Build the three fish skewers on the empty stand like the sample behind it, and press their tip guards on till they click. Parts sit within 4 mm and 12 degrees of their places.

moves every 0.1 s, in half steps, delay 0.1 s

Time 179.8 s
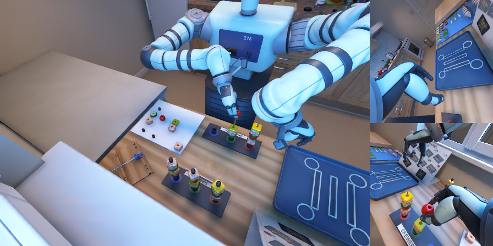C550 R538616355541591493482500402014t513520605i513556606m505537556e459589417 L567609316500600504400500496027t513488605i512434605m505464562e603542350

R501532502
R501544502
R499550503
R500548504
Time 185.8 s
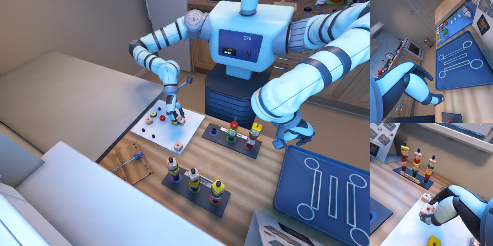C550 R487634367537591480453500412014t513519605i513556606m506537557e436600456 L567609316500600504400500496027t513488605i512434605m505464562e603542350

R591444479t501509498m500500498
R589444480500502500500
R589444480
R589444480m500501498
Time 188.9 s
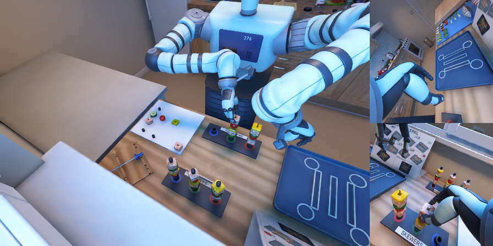C550 R538623355537591482452502412015t513520604i513556606m506538552e465591413 L567609316500600504400500496027t513488605i512434605m505464562e603542350

R499506503
hold
hold
hold
Rt500504499i500495499
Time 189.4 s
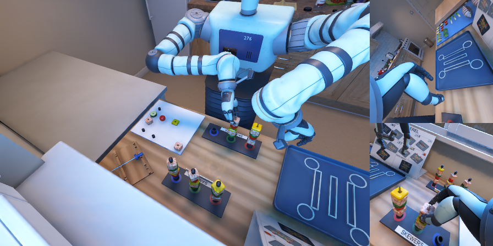C550 R538625355537591482452502412015t513519604i513556606m506538552e464592413 L567609316500600504400500496027t513488605i512434605m505464562e603542350

R497496503t499500500i500499500
Rt500499500i500501500
R498498505t500499500i500502500
R496498506t500498500i500502500
R491496508t500498500i500503500
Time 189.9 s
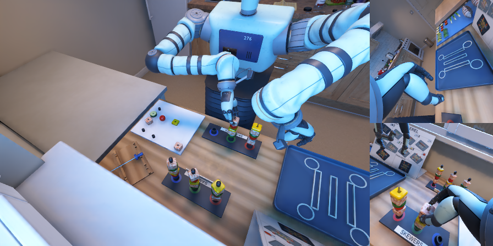C550 R537625355537591482452502413018t513517605i512558606m506538552e464592414 L567609316500600504400500496027t513488605i512434605m505464562e603542350

R474494515499498503500t500493500i500509500m500499504
R454496519500494506500t500495500i500507500m500498506
R433502511504486514500t500498500i500504499m500499507
R417508498508478523500m500500505
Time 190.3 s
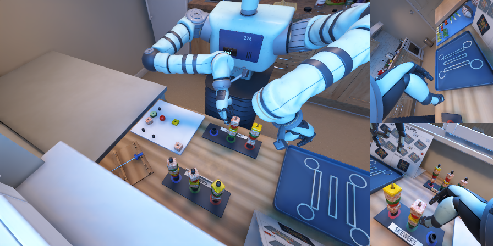C550 R529624358535592483455501411026t512512605i512565606m506536557e456592420 L567609316500600504400500496027t513488605i512434605m505464562e603542350

R403514487511468532500m499500504
R396520479516462537500
R395520477516462539500
R395520477517462541500
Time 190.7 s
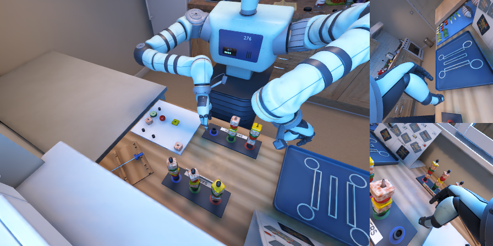C550 R510628355517599496475501403026t512513605i512565605m505536561e450590426 L567609316500600504400500496027t513488605i512434605m505464562e603542350

R395522477513462542500
R393524478510462544500
R394524480505462543500
R395524482499462544500
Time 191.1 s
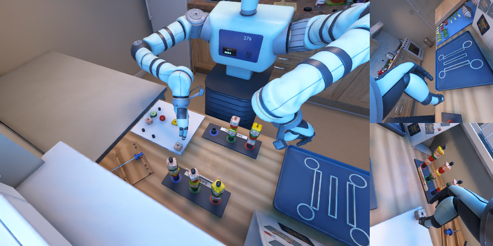C550 R485634349485599507502507400026t512513605i512566605m505536562e447589430 L567609316500600504400500496027t513488605i512434605m505464562e603542350

R395524483494460542500
R395524483493458540500
R404526484492460538500
R416528486492462534500
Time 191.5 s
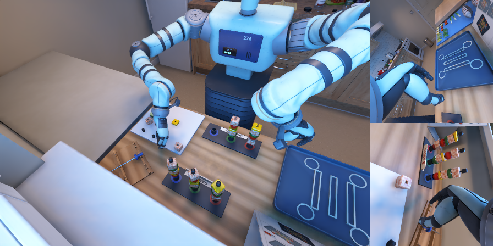C550 R461640344455589495529510405026t512513605i512566605m505536562e443593436 L567609316500600504400500496027t513488605i512434605m505464562e603541350

R435532486494466526500
R455532486496474521500
R475524491498484516500
R488512497500492511500
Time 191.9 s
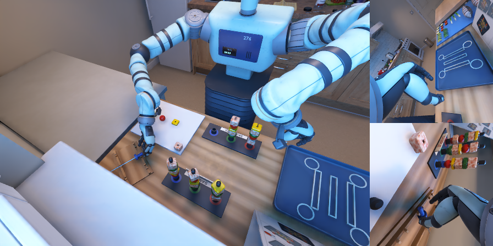C550 R445647340441578478550514414026t512513605i512566605m505536562e442597439 L567609316500600504400500496027t513488605i512434605m505464562e603541350

R497504499
hold
hold
hold
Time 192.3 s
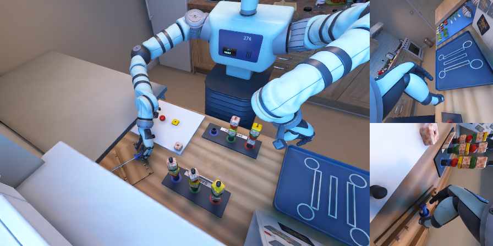C550 R443649339438575476552516416026t512513605i512566605m505536562e443598438 L567609316500600504400500496027t513488605i512434605m505464562e603541350

hold
hold
R503496501
hold
R503496501
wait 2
R490504496498498501500t500503500i500497500 Lt500501500i500499500
R476512490t500505500i500495500
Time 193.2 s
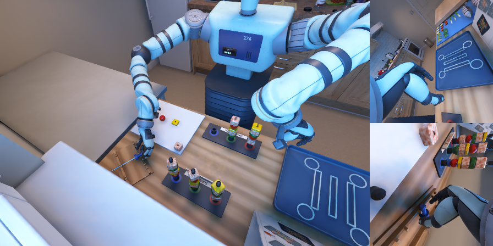C550 R443649338438575476552516416025t512513605i512566605m505536562e443598438 L567609316500600504400500496027t513488605i512434605m505464562e603541350

R479512491498498501500t500505500
R487506495t500505500i500495500
Rt500505500i500496500
R501498502t500505500i500496500 L500496504501500502500
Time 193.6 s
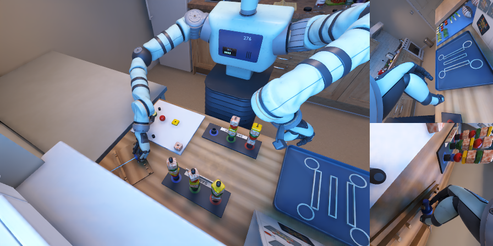C550 R439652336438575475553516417016t513519605i513560605m505536562e444599437 L567609316500600504400500496028t513489605i512433605m505464562e603541350

Rt500505500i500496500 L482498514505506507500
Rt500505500i500496500 L461500525508512514500
Rt500501500i500499500 L434502539514520522500
Rt501505499i501495499 L413502550521526528500
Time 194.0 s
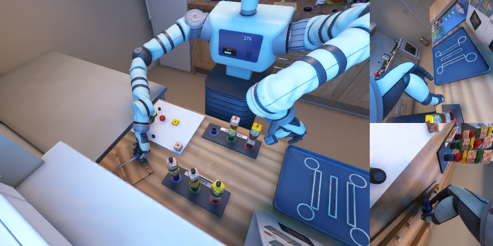C550 R439652336438574474553516417012t513522605i513558606m505536562e444599437 L557609321491599511401490505028t513489605i512433605m505464562e602543349

Rt501509497i501490497m501500497 L404502556522528532500
R501494502 L400504557524528536500
R506476504t501510497i501490497 L399504558524530536500
R510458509i502491498m500500497 L399504558524530536500
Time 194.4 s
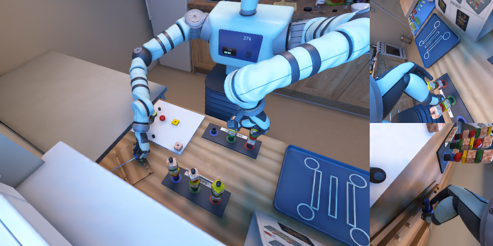C550 R439651336438575475553516417011t513523604i512556605m506536559e444599437 L537610332474592529408467521028t513489605i512433605m505464562e597546348

R515448515498496501500 L397504559524530536500
R522446521498490501500i501491498m500500497 L397506559524530536500
R530456535497482503500 L397506559524530536500
R538466549497474508500m500500497 L398506556524530537500
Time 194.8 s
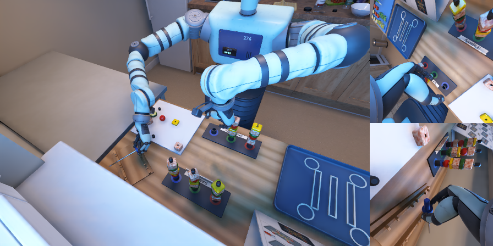C550 R443641340439574470558515420011t513523604i513557605m506536556e441594440 L514612345462577552426441532028t513489605i512433605m505464562e587553347

R552466567494462511500 L398506556524528536500
R564464579492452512500 L402506555523528534500
R570464588491446515500 L415506551520524531500
R570464590491444515500t500510498m500501499 L434510543517520525500
